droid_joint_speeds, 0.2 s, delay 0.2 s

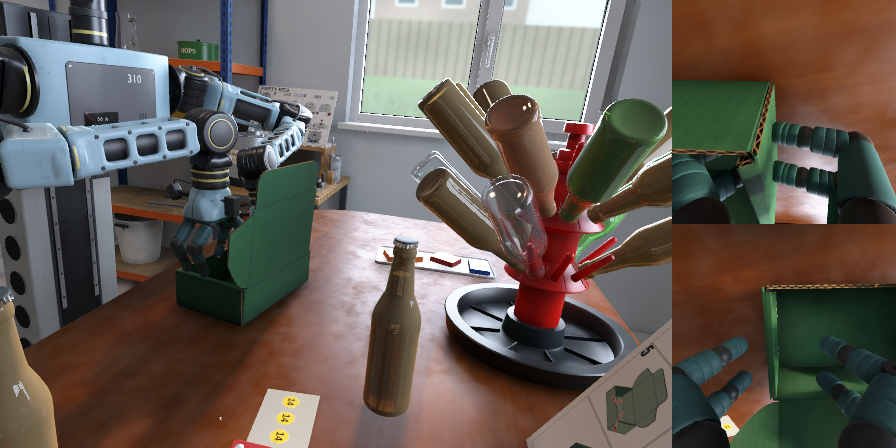R joints 70 32 -76 108 -106 96 162, 423 -75 841, 0 1 -100, -1 100 1, 62, tips 19 -39 123, 19 39 123, -19 39 123, -19 -39 123. L joints 72 51 -97 125 -126 75 171, 406 143 765, 25 -2 -97, -1 100 -3, 2, tips 19 -4 104, 19 -22 112, -19 -23 112, -19 -4 103. Torso joints 622. Base. Camera 907 -622 1136, -41 87 -29, 89 44 7

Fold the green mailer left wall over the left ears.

[-0.23, 0.04, 0.15, -0.01, 0.02, -0.74, -0.11, 0.63, 0.000, 0.024, -0.017, 0.000, -0.022, -0.016, 0.000, -0.027, -0.020, 0.000, 0.027, -0.020, 0.00, 0.00, 0.00, 0.00, -0.01, 0.00, 0.00, 1.00, 0.000, 0.000, 0.000, 0.000, 0.000, 0.000, 0.000, 0.000, 0.000, 0.000, 0.000, 0.000, 0.003, 0.000, 0.000, 0.00]
